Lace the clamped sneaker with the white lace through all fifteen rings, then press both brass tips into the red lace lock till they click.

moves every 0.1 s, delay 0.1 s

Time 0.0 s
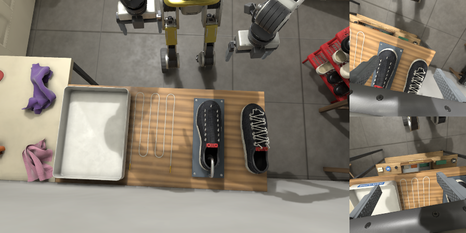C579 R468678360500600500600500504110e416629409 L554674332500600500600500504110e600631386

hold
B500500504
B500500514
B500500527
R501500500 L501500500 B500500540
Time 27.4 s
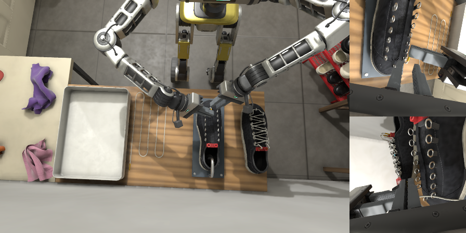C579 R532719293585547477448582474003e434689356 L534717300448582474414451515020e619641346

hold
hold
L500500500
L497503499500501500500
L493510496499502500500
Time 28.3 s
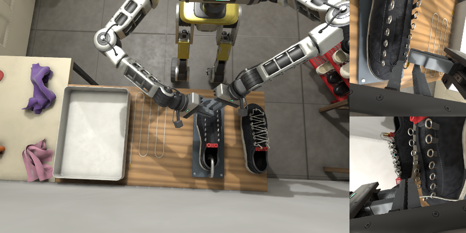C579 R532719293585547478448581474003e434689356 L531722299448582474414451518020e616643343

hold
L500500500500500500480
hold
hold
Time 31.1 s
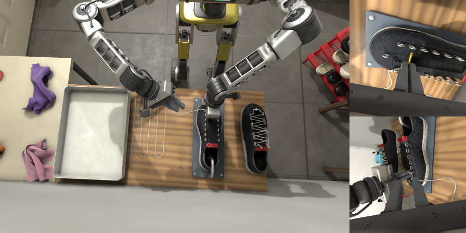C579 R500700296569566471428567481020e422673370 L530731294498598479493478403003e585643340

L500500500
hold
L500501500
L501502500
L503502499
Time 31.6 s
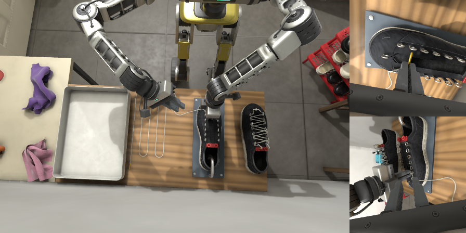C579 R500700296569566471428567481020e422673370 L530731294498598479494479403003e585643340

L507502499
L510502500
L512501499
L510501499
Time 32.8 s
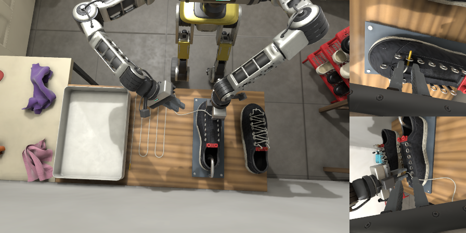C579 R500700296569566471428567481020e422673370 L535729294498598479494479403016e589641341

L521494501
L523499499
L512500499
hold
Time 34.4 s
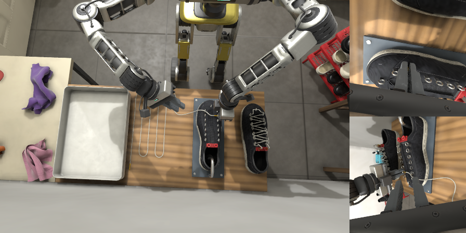C579 R500700296569566471428567481020e422673370 L543733293498598479494479403003e594642340

hold
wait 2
L510498500
L520495499e520499502
L526487499e532501503
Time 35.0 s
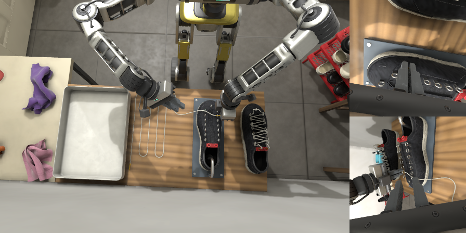C579 R500700296569566471428567481020e422673370 L547732293498598479494478403003e599641341

R503499500 L529479499499503500500e540501506
R520493502 L527473497494516502500e551504511
R540487503 L522471495488529504500e560512516
R551483503501501500500 L521470494484535504500e560517520
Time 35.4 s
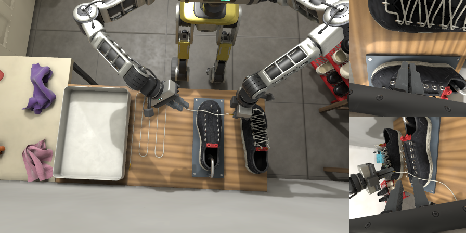C579 R509697296569566471428567481020e425671366 L559721291489595471472469409003e621644345

R555481504 L519470494484535505500e554516524
R555480505 L518469496484535505500
R555481505 L517468496484536505500
R555481504501501500500 L517468496484537504500
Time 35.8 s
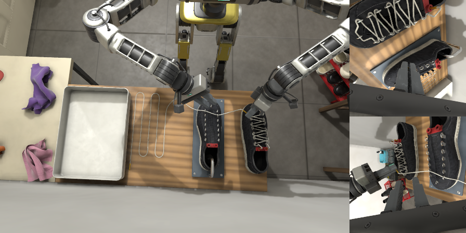C579 R534689297569567472428567482020e438662355 L567707289463584461435447446003e643652355

R555481504 L517469497484536504500
R556481504 L517469498484536505500
R555482504500501499500 L517468498484536505500
R553488502e545484490 L515470499485534504500
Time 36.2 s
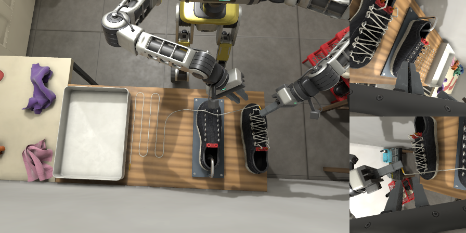C579 R558681298569567471428567484020e457653347 L575693288437572470425434500003e652662361

R548496499e544490492 L512474500487530503500
R538507495500500499500e536500492 L507485500492518502500
R527515493 L502496500
R514512495 L499500500499501500500
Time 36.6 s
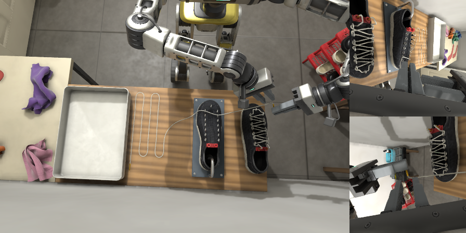C579 R576683296569567472428568485020e473652343 L578686287428566481431433528003e652664360

hold
L500500500
hold
hold
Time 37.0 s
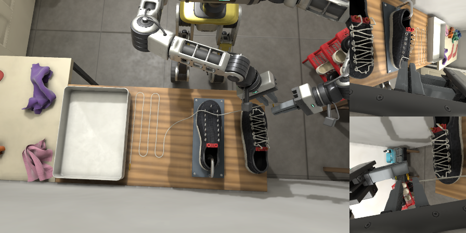C579 R577684296569566471428568484020e474653343 L578686287428566481431433529003e652665360

hold
R505506499
R509512498
R509511498
R505505498
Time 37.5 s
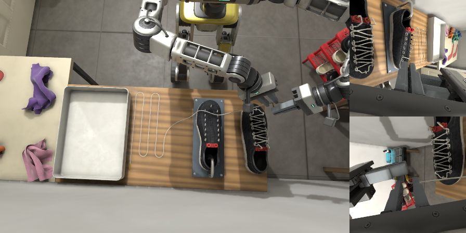C579 R579687295569566471428568484020e477654342 L578686287428566481431433529003e652665360

R502502499
hold
hold
R500500500501500500480
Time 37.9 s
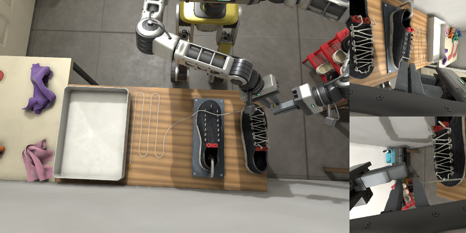C579 R580688295569566471428568484020e477655342 L578686287428566481431433529003e652665360

hold
R500500500500500500500
hold
hold
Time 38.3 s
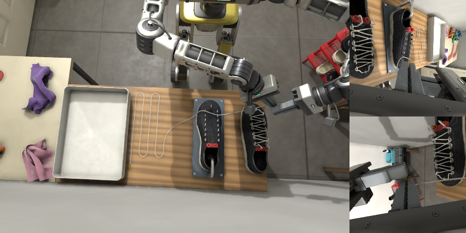C579 R580688295569566472428568485003e477655342 L578686288428566481431433529003e652665360

hold
hold
L500500500500500500511
hold
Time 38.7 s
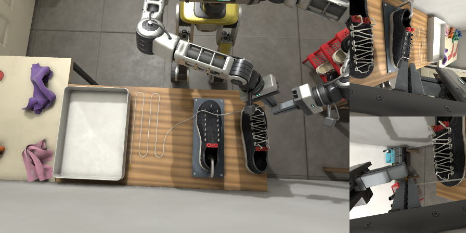C579 R580688295569566472428568485003e477655342 L578686287428566481431433529011e652665359

hold
hold
L502499500500500499506
L514494502500499497500
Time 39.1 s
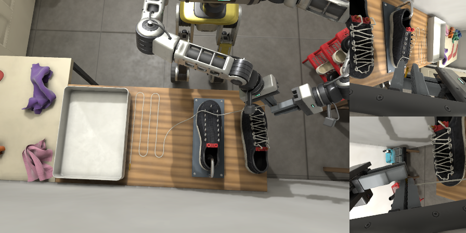C579 R580688295569567472428568485003e477655342 L578686287428567481431434529020e652664360

R498502500501502502500 L524494503500498495500
R489513500507510511500 L518513498499496490500
R479524500514519521500 L505534492499495486500
R475528499517527522500 L499537491500495486500e494496493
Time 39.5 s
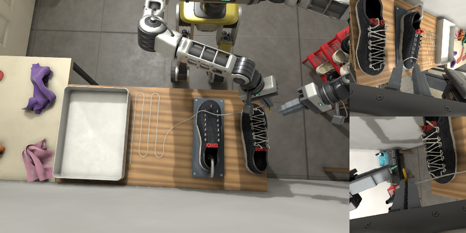C579 R575694295553580471417556504003e482650343 L585691286439576477421445526020e653664361

R475529499516531519500 L499529493500496489500e495495495
R476528499514534515500 L500515497
R477528498512537511500
R478528496509539507500
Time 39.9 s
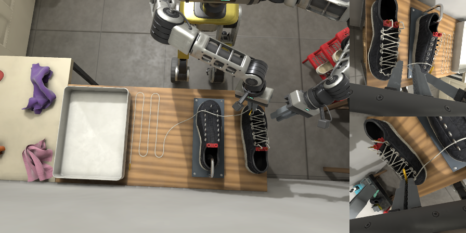C579 R565706294518595473424531557003e493647345 L585699285448581474415453523020e651663359

R478527496507540503500
R478526496505540500500
R478525495504540498500
R477524495502540495500
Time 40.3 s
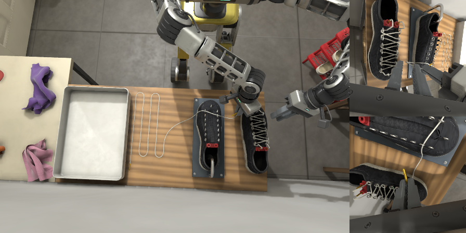C579 R555718293501597476471523593003e496649345 L585699285448581474415453523020e651663359

R475521495501537494500
R468516497501523496500
R464513499
R470513499
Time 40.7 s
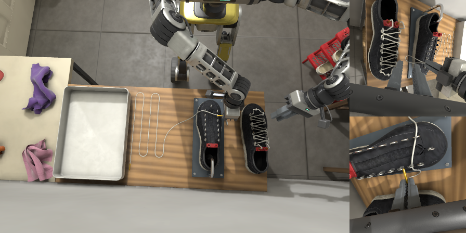C579 R541726292498597477506523597003e487648344 L585699285448581474415452523020e652663359

R479512497500500500500
R490508493
R496503490
R499501493
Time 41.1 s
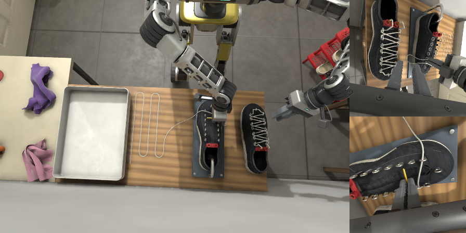C579 R535729289498597477507523597003e484650343 L585699285448581474415452523020e652663359

hold
hold
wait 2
R500501499
R499502499
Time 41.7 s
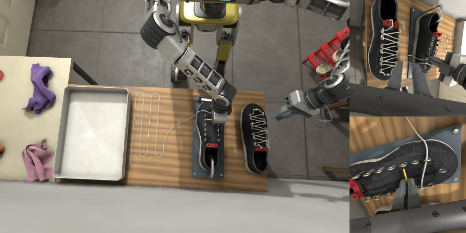C579 R535730288498597477506523597003e484650343 L585699285448581474415452523020e651663359

R495502500
R491502500
R489501500
R489502500
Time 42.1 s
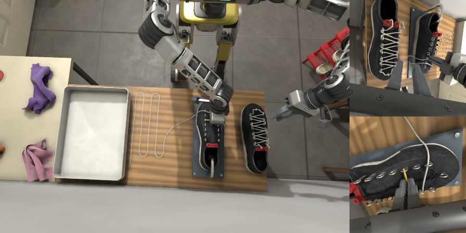C579 R532731288498597477506523597003e481650343 L585699285448581474415452523020e651663359

R493501500
R498500500500500500513
hold
R500499500
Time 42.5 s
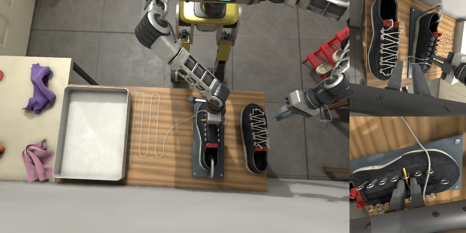C579 R530731288498597477507523597016e480650344 L585699285448581474415452523020e651663359

R500498500
R500497501
R501492502e501493504
R498488503
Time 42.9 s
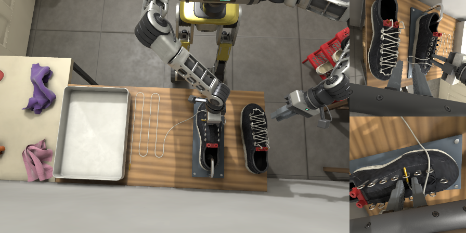C579 R530729289499597477507523597016e480648344 L585699285448581475415453523020e651663359

R487491503
R476497502
R482500501
R494500500
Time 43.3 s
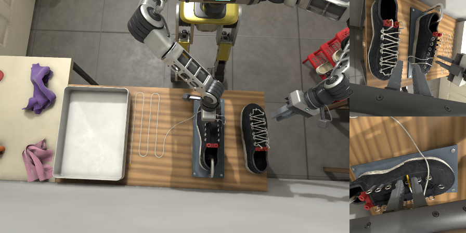C579 R523727290499597477507523597016e474645346 L585699285448581474415453523020e651663359

hold
hold
R499506499
R498511499
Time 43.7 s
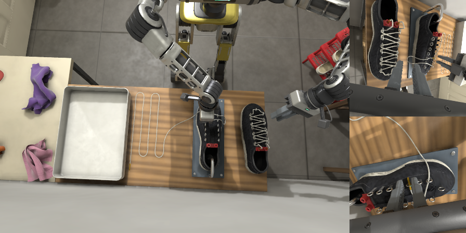C579 R523727290498597477506523597016e474646346 L585699285448581474415452523020e651663359

R499512498
R499511498
R500507498
R500502499
